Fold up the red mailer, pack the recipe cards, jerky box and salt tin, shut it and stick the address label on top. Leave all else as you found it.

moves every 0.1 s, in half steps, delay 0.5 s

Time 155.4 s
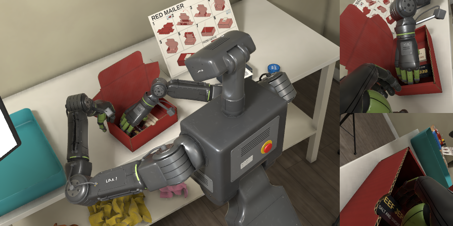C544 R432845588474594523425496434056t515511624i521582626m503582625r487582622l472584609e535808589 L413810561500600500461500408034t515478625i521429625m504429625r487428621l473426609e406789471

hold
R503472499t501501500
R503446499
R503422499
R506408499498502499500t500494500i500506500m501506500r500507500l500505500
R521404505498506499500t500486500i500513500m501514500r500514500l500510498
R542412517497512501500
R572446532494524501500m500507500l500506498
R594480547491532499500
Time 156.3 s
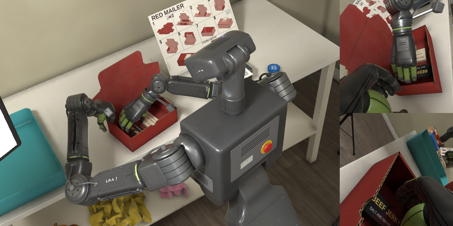C544 R432835588474594523425496434055t515512624i521582626m503582625r487582622l472584609e534805591 L413810561500600500461500408034t515478625i521429625m504429625r487428621l473426609e406789471

R604500554491536499500
R604502557490538500500
R604502554490536500500
R602502553491536499500
R602502553491536499500
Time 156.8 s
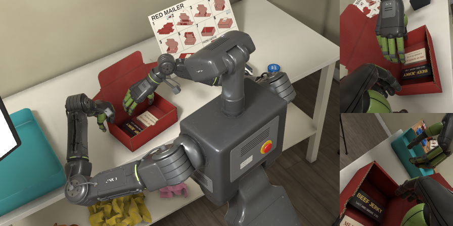C544 R446818595478595523415494447082t515498624i521595626m504595625r487596622l472595607e545801598 L413810561500600500461500408034t515478625i521429625m504429625r487428621l473426609e406789471

R604500554493536500500
R604500554493538500500
R602500553491538499500
R601502554491536499500
R603502555491536499500
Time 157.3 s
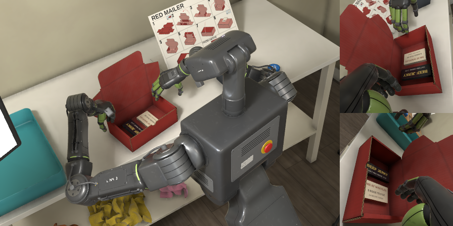C544 R474818610486597521403490480082t515498624i521595626m504595625r487596622l472595607e573802599 L413810561500600500461500408034t515478625i521429625m504429625r487428621l473426609e406789471

R604500554491536499500
R604500554491536499500
R604500554493536500500
R602500553493538500500e564432473
R600500551491536499500e551438474
